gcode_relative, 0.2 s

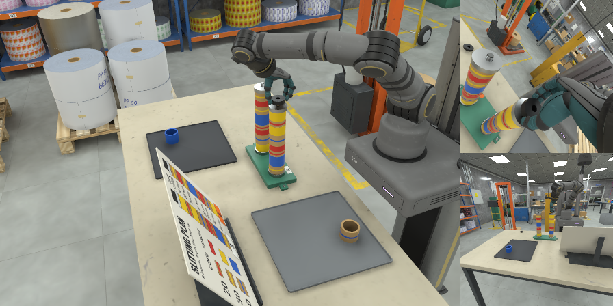R 360 -192 1073, 0 0 -100, -99 -13 0, 38, tips 12 12 104, 18 63 105, 3 62 105. Base. Camera 824 749 1646, -25 -77 -59, -94 35 -5

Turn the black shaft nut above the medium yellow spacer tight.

G91 G1 X0.0 Y0.0 Z0.0 A0.0 B0.0 C0.0 S44.4
M100 (thumb) -0.6 -4.2 0.0
M100 (index) 0.1 3.6 0.0
M100 (middle) 0.0 3.7 0.0
